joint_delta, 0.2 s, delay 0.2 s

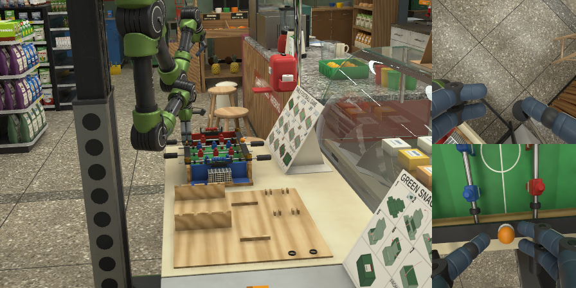R joints -68 -6 116 15 -73 158, 207 162 915, 0 0 -100, 1 -100 0, 32, tips 0 -25 146, 12 24 147, -12 24 147. L joints 65 27 121 2 -103 150, 266 706 1169, -22 26 -94, 76 65 0, 36, tips 0 27 129, 12 -26 130, -12 -26 131. Torso joints 688. Base. Camera 190 -1918 1559, 6 95 -31, 100 -8 -4

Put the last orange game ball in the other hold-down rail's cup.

R456589462541317344504t500498500i500502500m500503500 L500500500500500500499t500500500i500500500m500500499 B500500500
